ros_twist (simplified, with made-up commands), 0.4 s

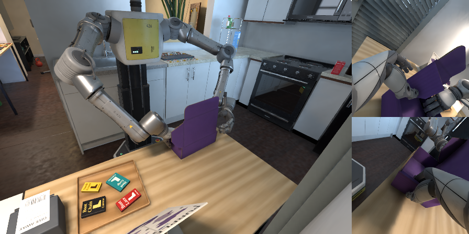R 581 -74 825, -1 1 -100, -4 100 1, 4, tips 19 52 132, 25 72 134, 6 72 135, -11 71 132. L 656 152 935, -3 -98 -18, -100 3 0, 60, tips 12 -11 134, 24 -88 135, 7 -88 135, -11 -89 131. Base. Camera 1098 -416 1397, -69 49 -53, 55 83 5

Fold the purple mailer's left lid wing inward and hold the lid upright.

right_twist: {linear: {x: 0.000, y: 0.001, z: 0.000}, angular: {x: 0.00, y: 0.00, z: 0.00}}
right_gripper: {position: 0.000}
right_thumb: {thumb_x: 0.000, thumb_y: 0.000, thumb_z: 0.000}
right_index: {index_x: 0.000, index_y: 0.000, index_z: 0.000}
right_middle: {middle_x: 0.000, middle_y: 0.000, middle_z: 0.000}
right_ring: {ring_x: 0.000, ring_y: 0.000, ring_z: 0.000}
left_twist: {linear: {x: 0.018, y: -0.030, z: -0.004}, angular: {x: 0.00, y: 0.00, z: 0.00}}
left_gripper: {position: 0.050}
left_thumb: {thumb_x: 0.003, thumb_y: -0.014, thumb_z: 0.000}
left_index: {index_x: 0.000, index_y: 0.012, index_z: 0.000}
left_middle: {middle_x: 0.000, middle_y: 0.014, middle_z: 0.000}
left_ring: {ring_x: 0.000, ring_y: 0.015, ring_z: 0.000}
cmd_vel: {linear: {x: 0.000, y: 0.000}, angular: {z: 0.000}}
